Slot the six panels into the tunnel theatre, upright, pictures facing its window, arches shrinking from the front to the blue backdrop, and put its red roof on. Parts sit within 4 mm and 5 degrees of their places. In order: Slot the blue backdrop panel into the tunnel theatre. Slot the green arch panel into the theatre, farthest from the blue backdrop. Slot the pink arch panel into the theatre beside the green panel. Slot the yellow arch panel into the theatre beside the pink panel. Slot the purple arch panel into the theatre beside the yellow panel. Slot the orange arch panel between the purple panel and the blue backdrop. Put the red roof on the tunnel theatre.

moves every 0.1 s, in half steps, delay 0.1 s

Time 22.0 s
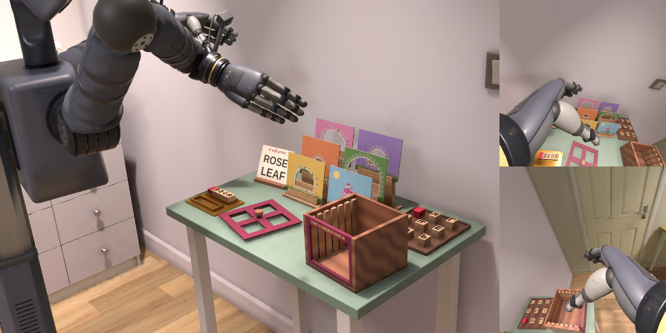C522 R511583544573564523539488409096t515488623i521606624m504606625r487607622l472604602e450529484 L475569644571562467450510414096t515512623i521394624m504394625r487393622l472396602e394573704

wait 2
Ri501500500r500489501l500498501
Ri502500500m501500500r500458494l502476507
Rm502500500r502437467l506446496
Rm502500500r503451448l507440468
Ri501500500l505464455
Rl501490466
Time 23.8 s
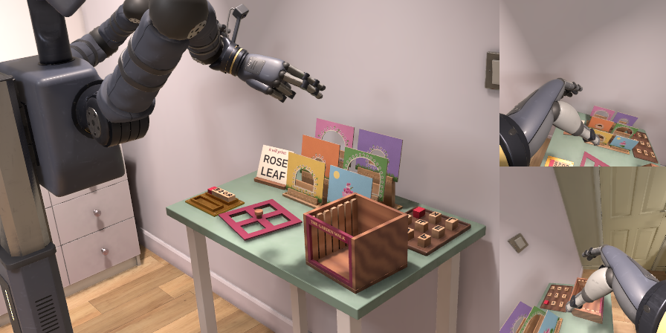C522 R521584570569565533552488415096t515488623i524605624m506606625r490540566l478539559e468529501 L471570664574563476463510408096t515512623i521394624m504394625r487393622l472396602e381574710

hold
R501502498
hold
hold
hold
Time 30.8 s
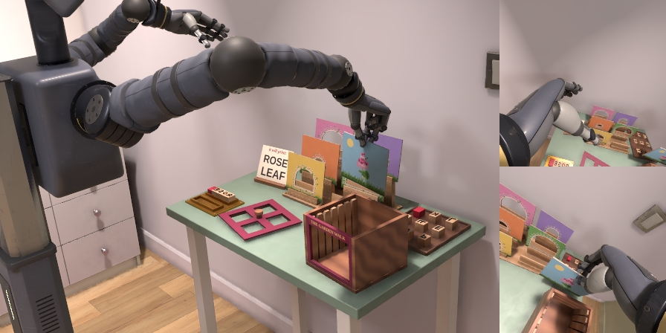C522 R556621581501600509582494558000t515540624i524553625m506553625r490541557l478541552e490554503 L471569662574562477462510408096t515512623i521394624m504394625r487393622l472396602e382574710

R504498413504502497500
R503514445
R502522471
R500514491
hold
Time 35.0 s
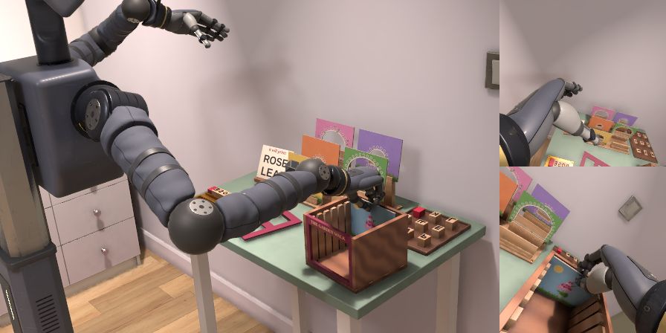C522 R555652565536590525572456553006t515537624i524558625m507558626r490543555l478542551e467616480 L471569662574563477462510408096t515512623i521394624m504394625r487393622l472396602e382573710

R504452530497498505500t500497500r500500505l501498505e534466509
R506470547494498506500r500499504l501499503e548462522
R509476550493500508500r500498507l501499506e553460529
R511480547493500508500r500499505e545484534
R510486549492500510500r500500504l500499504
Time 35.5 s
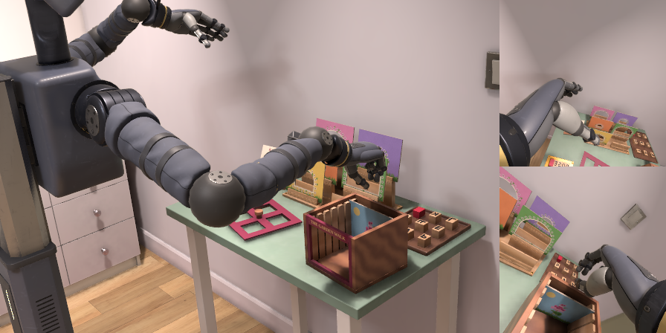C522 R557642574531593521574463555012t515533624i524561625m507561625r490540563l479540557e477605483 L471569662575563477463510408096t515512623i521394624m504394625r487393622l472396602e382573710

R509488555492498510500r500500502
R511488559492498510500
R512490573490498515500
R517490594487498520500
R517490610483496523500
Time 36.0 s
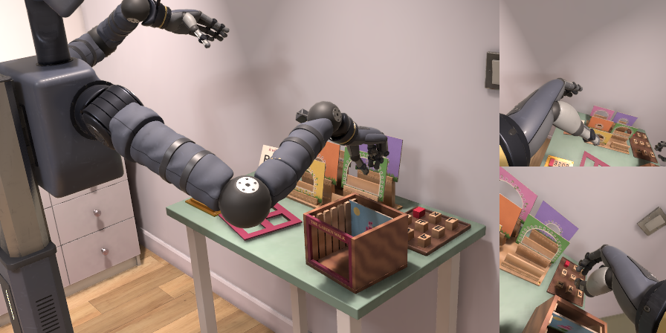C522 R559639590519597513577477559012t515533624i524561625m507561625r490540566l478539560e487615500 L471569662575563477463510408096t515512623i521394624m504394625r487393622l472396602e382573710

R518490613483496523500
R519492611484496521500
R516496609486498517500
R514502599488498514500e523462620
R512508586490498510500
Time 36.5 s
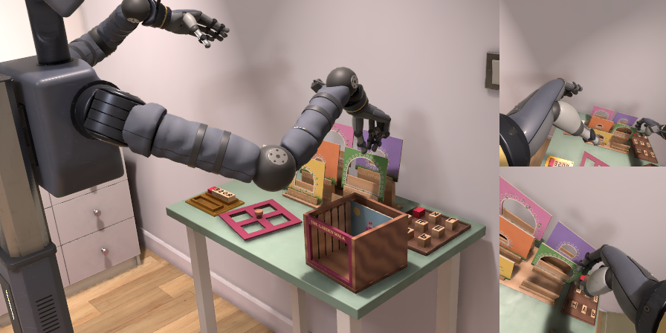C522 R564639619499600499578502563012t515533624i524561625m507561625r490540566l478539560e501616538 L471569662575563477463510408096t515512623i521394624m504394625r487393622l472396602e382573710

R510512560494500506500
R505518537
R504514514
R501506503
hold
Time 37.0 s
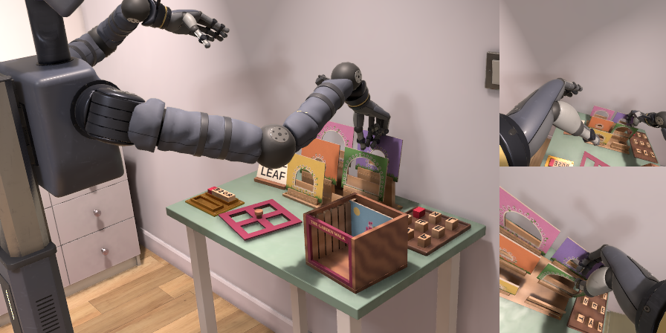C522 R565642631494600495577507563012t515533624i524561625m507561625r490540566l478539560e503610555 L471569662574563477462510408096t515512623i521394624m504394625r487393622l472396602e382573710

hold
R496514498e501502489
R494526494t500503501i500497501m500496500e502504480
R495528493m500495500e501504482
R497520496t500504500i500495500m500495500
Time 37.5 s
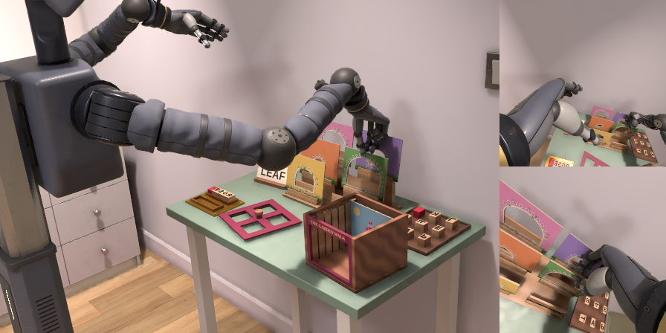C522 R565645630495600495577507563010t515534625i524559626m507559625r490540566l478539560e503611553 L471569662574563477462510408096t515512623i521394624m504394625r487393622l472396602e382574710

R496510498t500506500i500494500m500494500
Rt500506500i500494500m500494500
R498498499t500505500i499495500
Rt500505497i499497498m499498498
Rt501511495i498496497m499496496r500500497l501501498
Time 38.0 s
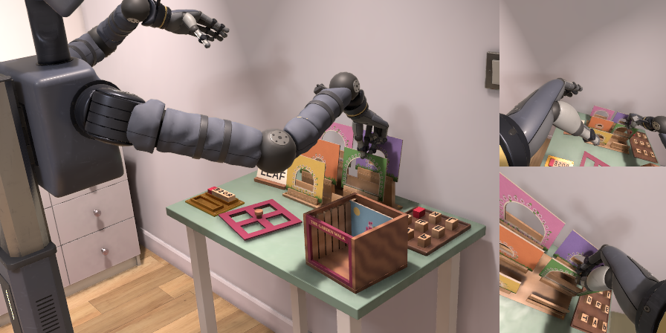C522 R564647629495600495577507563000t515538626i524553626m507553626r490540566l478539560e503612552 L471569662575562477462510408096t515512623i521394624m504394625r487393622l472396602e382573710

R500498500t502516494i498494497m499494496
R502482501t502515495r500500497l501500497
R502462501t502513495r500500497l500500498
R499440486503500499500t501513495m499493497l500500498
R492426464r500500497l500500498
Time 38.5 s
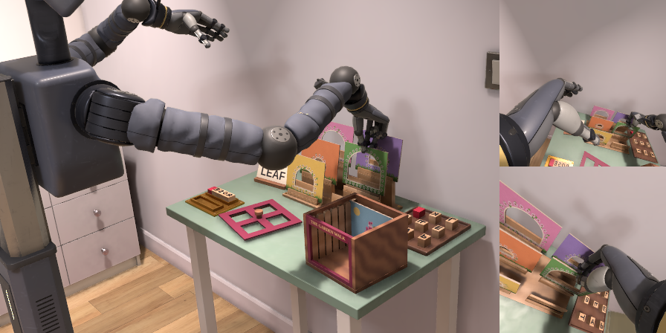C522 R564642629495600496577507563000t515540624i524554626m506554625r490540562l479540556e503610552 L471569662574563477462510408096t515512623i521394624m504394625r487393622l472396602e382573710

R481430435503502499500
R470444413504502497500r500500497l500501498
R466458399505502498500e491504392
R464462396507504499500r499501498l500501498e483502390
R462468395507504499500
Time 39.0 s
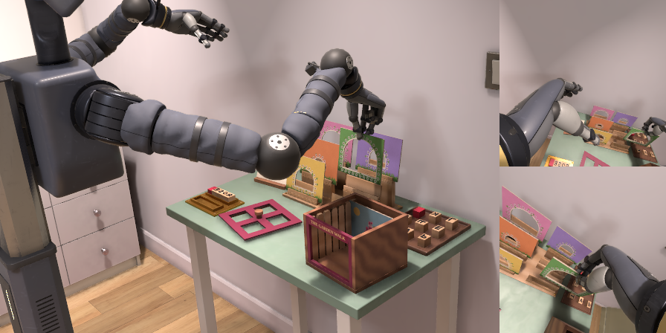C522 R558627609497600500578502562000t515540624i524553626m506553625r491540558l479541553e504607532 L471569662574563477462510408096t515512623i521394624m504394625r487393622l472396602e382573710

R462472395505504498500
R462476395508504498500r500501499l500501498
R461478392508504498500
R461482392507502499500
R461484396507502499500r500502499
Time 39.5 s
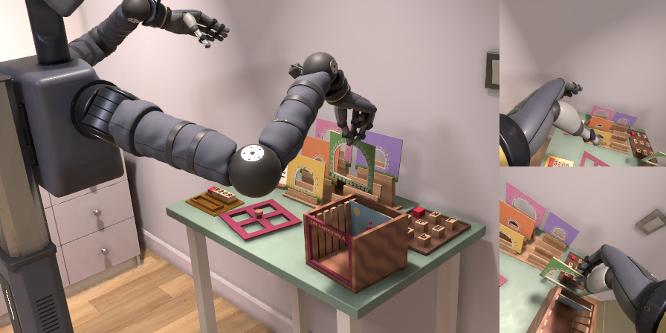C522 R548620582501600507581495559000t515540624i524553626m506553625r490542556l478542551e493601500 L471569662574563477462510408096t515512623i521394624m504394625r487393622l472396602e382573710

R463488402505502498500
R463492405505502498500e398346419
R466500408505504498500e400376445
R470508413
R478520436
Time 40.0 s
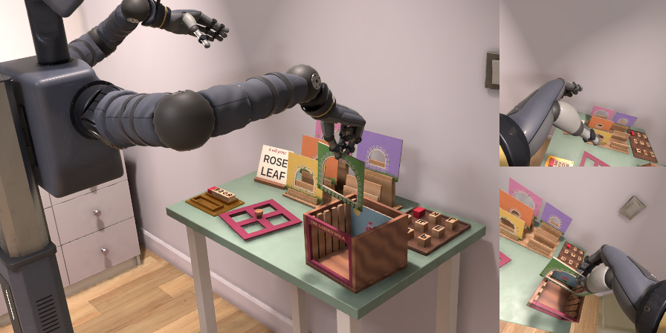C522 R538618557503599512582491557000t515540624i524553626m506553625r490543556l478542550e468567476 L470569662575562477462510408096t515512623i521394624m504394625r487393622l472396602e382574710

R489526462500500500500
R495520484
hold
hold
hold
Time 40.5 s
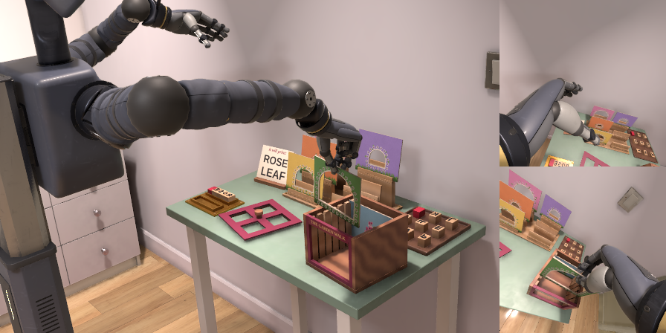C522 R535622549503599512582490557000t515540624i524553626m506553625r490543556l478542550e459560473 L471569662574563477462510408096t515512623i521394624m504394625r487393622l472396602e382573710

R498508499502498501500
R498518499504496502500
R499520497502496501500
R502516496
R506510494
